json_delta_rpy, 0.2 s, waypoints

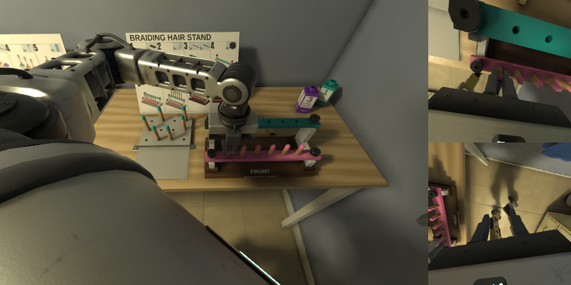R 326 -203 232, 0 0 -100, -47 -88 0, 42. L 339 171 113, 0 0 -100, 62 -79 0, 12. Base. Head 37 53. Camera 99 45 493, 49 37 -79, 60 -80 0

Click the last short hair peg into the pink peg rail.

{"right": {"position": {"x": 0.2, "y": 0.1, "z": 0.1}}, "left": {"position": {"x": 0.0, "y": 0.0, "z": -7.0}, "grip": 0.00}, "base": {"forward": 0.0, "left": 0.1, "turn_left": 0.0}}
